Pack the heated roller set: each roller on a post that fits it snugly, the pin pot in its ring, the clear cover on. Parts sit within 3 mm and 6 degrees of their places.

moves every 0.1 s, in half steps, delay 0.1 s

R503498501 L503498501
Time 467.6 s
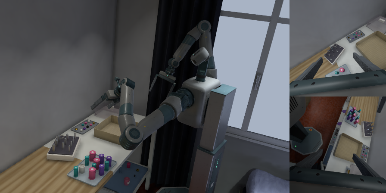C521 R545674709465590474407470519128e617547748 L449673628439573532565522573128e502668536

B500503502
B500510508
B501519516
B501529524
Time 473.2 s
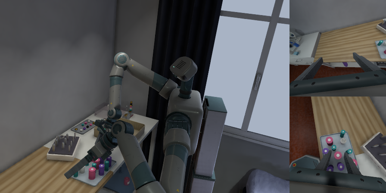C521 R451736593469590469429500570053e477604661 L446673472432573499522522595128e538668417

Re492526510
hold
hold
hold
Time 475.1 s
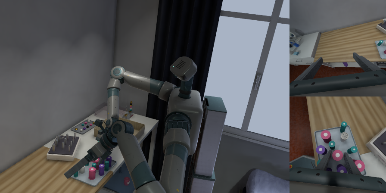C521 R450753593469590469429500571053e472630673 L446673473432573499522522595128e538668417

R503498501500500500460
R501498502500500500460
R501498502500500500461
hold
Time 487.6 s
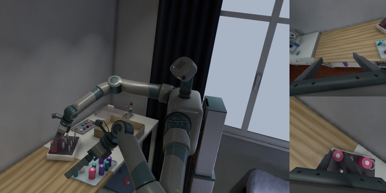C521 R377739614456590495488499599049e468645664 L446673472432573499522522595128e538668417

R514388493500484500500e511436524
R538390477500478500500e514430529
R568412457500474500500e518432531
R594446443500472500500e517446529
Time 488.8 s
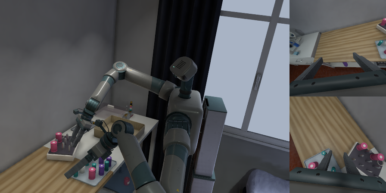C521 R417720588461590478449499586049e474622673 L447673472432573499522522595128e538668417

R617516430499472498500
R615528431500472500500
R610540434500472500503
R593566445499474498500
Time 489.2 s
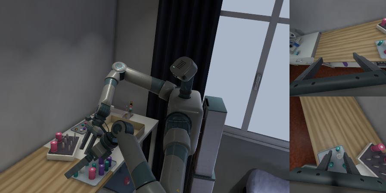C521 R436723576465589472436499577049e473622669 L447673472432573499522522595128e537668417

R572586460499474498500
R542592477499480498500
R522580490498486501500
R509550499
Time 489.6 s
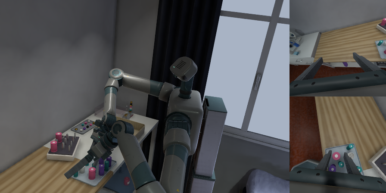C521 R447737569470590467426500567052e469632665 L446673472432573499522522595128e537668417

hold
hold
hold
hold
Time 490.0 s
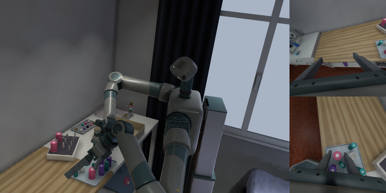C521 R448742569470589466425500566052e469638665 L447673472432573499522522595128e537668417

hold
R500520500
R500542500502500499500
R502558499
R500556500
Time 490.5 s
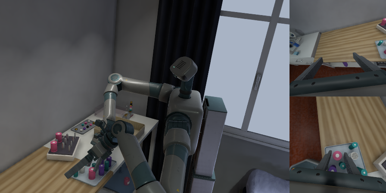C521 R448746569471590467425500566052e469641664 L447673472432573499522522595128e537668417

R501538502
R502520503
hold
R503500501498500501460
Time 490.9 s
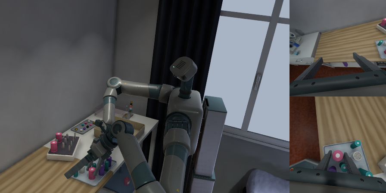C521 R447753569471590467425500566052e468647663 L446673472432573499522522595128e537668417

R503498501500500500460
R503498501500500500460
hold
hold
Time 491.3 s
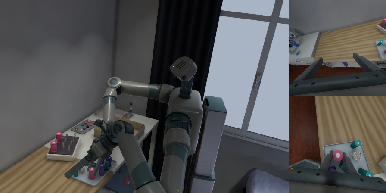C521 R447753568471590467425500566039e468647663 L447673472432573499522522595128e537668417

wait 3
R501468502
R501434502
R498394504500504500500
R492376510500508500500
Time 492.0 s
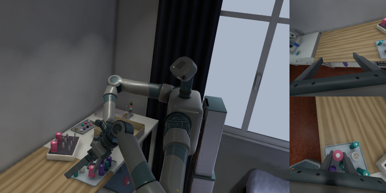C521 R447747569470590467425500566039e468643663 L446673472432573499522522595128e537668417

R469378530500518500500
R443394552500526500500
R414422574499532498500
R399446586500534500500
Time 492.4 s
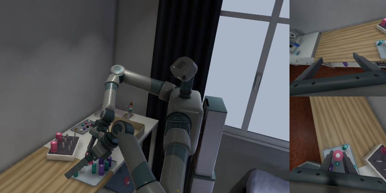C521 R441728574467590470432500574039e471627667 L447673472432573499522522595128e537668417

R392466593500534500500
R390478595501534502500
R388482596501536502500
R388482596501536502500
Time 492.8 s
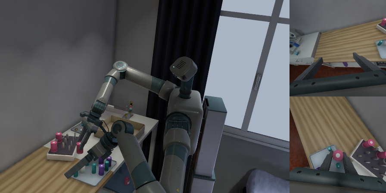C521 R422722589462590477448500586039e474622674 L446673473432573499522522595128e537668417

R389484597501536502500
R389484597501536502500
R390484599501536502500e498516504
R389484597499536503500e495516496
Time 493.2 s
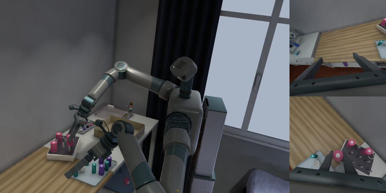C521 R403719605459590486467500595039e475623678 L447673472432573499522522595128e538668417

R389488597499534503500e489522488
R393494595501534502500e487530480
R408510582501528502500e485538477
R429522564501522502500
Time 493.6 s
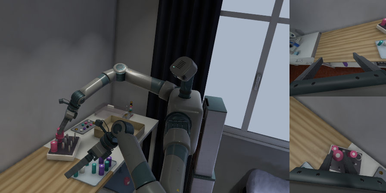C521 R384718621457590494487500599039e474626677 L447673472432573499522522595128e538668417

R459522539
hold
hold
hold
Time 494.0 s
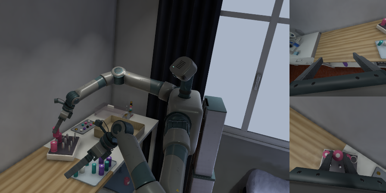C521 R376722628456590498494500600039e473632675 L446673472432573499522522595128e538668417

R503498501
hold
R503512501
R503536501
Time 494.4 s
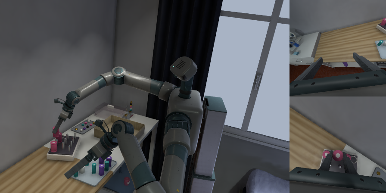C521 R376722628456590498494499600039e473632675 L447673472432573499522522595128e538668417

R503558501
R503574501
R501574502
R503572501e492550484
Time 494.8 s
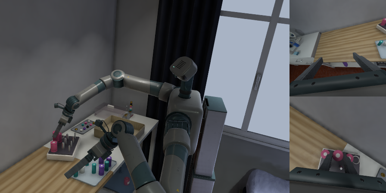C521 R376731628456590498494499600039e472637674 L447673472432573499522522595128e538668417

R503558501e493536483
R503536501
R503516501500502500510
R503504501500500500506
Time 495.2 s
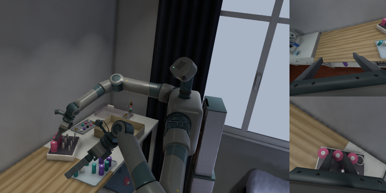C521 R376741628456590498494499600040e471643672 L447673473432573499522522595128e537668417

hold
R504500502500500500500
hold
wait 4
R501470502
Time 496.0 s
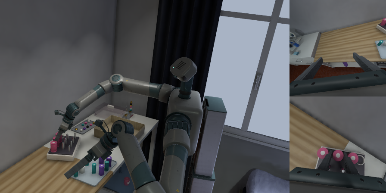C521 R376741627456590498495499600045e470644672 L447673472432573499522522595128e537668417

R503438501
R504402499500496500500
R516384494500490500500e512434521
R541392478499488498500e515428523
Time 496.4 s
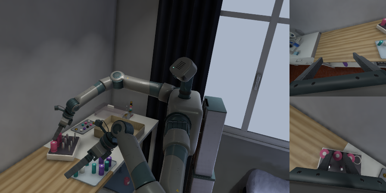C521 R377731627456590498493499600045e471639673 L446673472432573499522522595128e537668417

R570412461499486498500e519426526
R596446446499486498500e521436524
R611472439500486500500e518450519
R620494435499486498500e514464514
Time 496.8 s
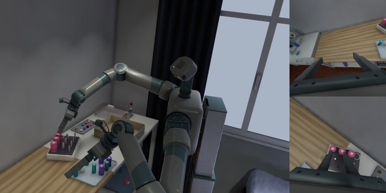C521 R388717620456590494485500599045e475626678 L447673472432573499522522595128e538668417

R622506434499486498500e510474508
R622510434499486498500e506476498
R622512434501486497500
R622512434501484497500
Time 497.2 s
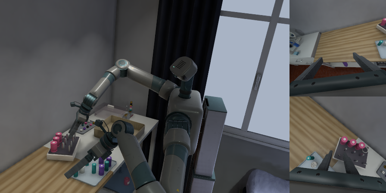C521 R408718609457590490477500597045e477620681 L447673472432573499522522595128e538668417

R621512432501484497500
R621512432499486498500
R621512432499486498500
R622512434499486498500
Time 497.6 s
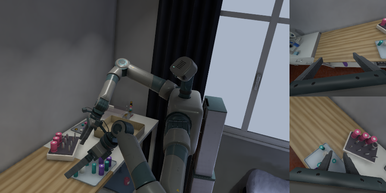C521 R428720597458590487469499595045e477618678 L447673472432573499522522595128e538668417

R622514434499486498500
R618524436499486498500
R612538438499486498500
R594566447499484498500
